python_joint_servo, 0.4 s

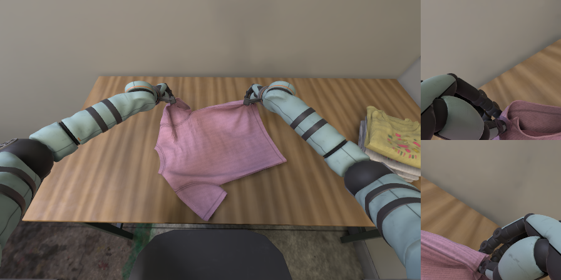R joints 44 29 -35 78 38 -59 67, 635 -145 94, 20 26 -94, 98 -8 19, 0, tips 12 38 102, 22 44 104, 4 47 104. L joints 53 39 -54 78 40 -53 84, 639 153 94, 21 -25 -94, -98 -11 -19, 0, tips 15 -37 103, 19 -47 106, 4 -43 104. Torso joints 299. Base. Head 0 52. Camera 105 0 616, 56 0 -83, 0 -100 0
right.servo_j([0.759, 0.514, -0.603, 1.370, 0.662, -1.038, 1.175])
right.gripper.move(0.000)
right.move_thumb(0.012, 0.038, 0.102)
right.move_index(0.022, 0.044, 0.104)
right.move_middle(0.004, 0.047, 0.104)
left.servo_j([0.919, 0.682, -0.940, 1.365, 0.696, -0.926, 1.460])
left.gripper.move(0.000)
left.move_thumb(0.015, -0.037, 0.103)
left.move_index(0.019, -0.047, 0.106)
left.move_middle(0.004, -0.043, 0.104)
torso.move(0.299)
base.move(0.000, 0.000, 0.000)
head.move(0.000, 0.906)

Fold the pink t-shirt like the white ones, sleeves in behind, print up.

right.servo_j([0.785, 0.481, -0.635, 1.249, 0.624, -0.943, 1.112])
right.move_thumb(0.016, 0.058, 0.091)
right.move_index(0.016, 0.031, 0.098)
right.move_middle(0.003, 0.041, 0.101)
left.servo_j([0.941, 0.613, -0.960, 1.229, 0.652, -0.875, 1.427])
left.move_thumb(0.016, -0.060, 0.091)
left.move_index(0.016, -0.027, 0.096)
left.move_middle(0.004, -0.037, 0.100)
head.move(-0.002, 0.906)
